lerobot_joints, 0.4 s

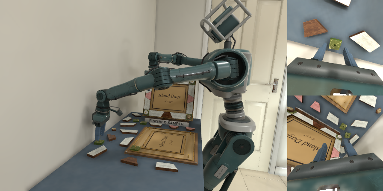R joints 97 28 -91 97 -83 91 -64, 457 -86 239, 0 0 -100, 73 68 0, 54. L joints 81 31 -108 42 -80 63 -163, 627 338 44, 12 0 -99, -9 100 -1, 54. Torso joints 427. Base. Camera 179 1204 430, 25 -95 -18, -97 -26 4
{"right_j1.pos": 97.5, "right_j2.pos": 28.3, "right_j3.pos": -91.5, "right_j4.pos": 97.1, "right_j5.pos": -83.3, "right_j6.pos": 91.4, "right_j7.pos": -64.4, "right_grip.pos": 49, "left_j1.pos": 81.0, "left_j2.pos": 30.7, "left_j3.pos": -107.7, "left_j4.pos": 42.4, "left_j5.pos": -80.1, "left_j6.pos": 62.7, "left_j7.pos": -163.4, "left_grip.pos": 49, "t1.pos": 426.8, "forward.pos": 0.0, "left.pos": 0.0, "turn_left.pos": 0.0}

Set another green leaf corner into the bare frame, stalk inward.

{"right_j1.pos": 97.5, "right_j2.pos": 28.3, "right_j3.pos": -91.5, "right_j4.pos": 97.1, "right_j5.pos": -83.2, "right_j6.pos": 91.4, "right_j7.pos": -64.4, "right_grip.pos": 49, "left_j1.pos": 80.3, "left_j2.pos": 30.0, "left_j3.pos": -107.5, "left_j4.pos": 41.1, "left_j5.pos": -79.9, "left_j6.pos": 62.6, "left_j7.pos": -163.9, "left_grip.pos": 49, "t1.pos": 426.7, "forward.pos": 0.0, "left.pos": 0.1, "turn_left.pos": 0.0}
